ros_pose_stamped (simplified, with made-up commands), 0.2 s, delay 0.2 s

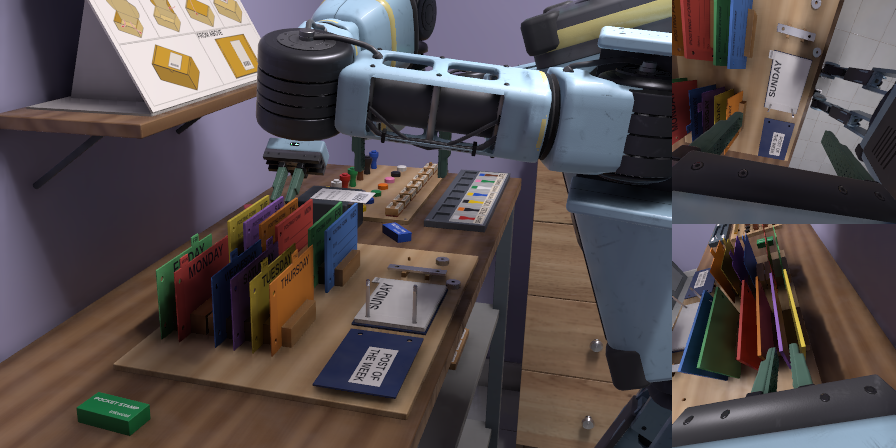R 609 -194 959, -1 77 -64, 100 1 0, 17. L 337 19 1091, 0 0 -100, -100 -1 0, 110. Base. Camera 73 1080 1357, 31 -90 -31, -95 -32 0
right_pose: {position: {x: 0.6086, y: -0.1943, z: 0.9591}, orientation: {x: -0.636, y: -0.646, z: -0.298, w: 0.299}}
right_gripper: {position: 0.0170}
left_pose: {position: {x: 0.3366, y: 0.0194, z: 1.0913}, orientation: {x: -0.711, y: 0.703, z: 0.002, w: 0.001}}
left_gripper: {position: 0.1095}
base: {forward: 0.0000, left: 0.0000, turn_left: 0.000}

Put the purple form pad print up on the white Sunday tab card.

right_pose: {position: {x: 0.6089, y: -0.1757, z: 0.9424}, orientation: {x: -0.640, y: -0.644, z: -0.297, w: 0.295}}
left_pose: {position: {x: 0.3364, y: 0.0198, z: 1.0911}, orientation: {x: -0.711, y: 0.703, z: 0.002, w: 0.001}}
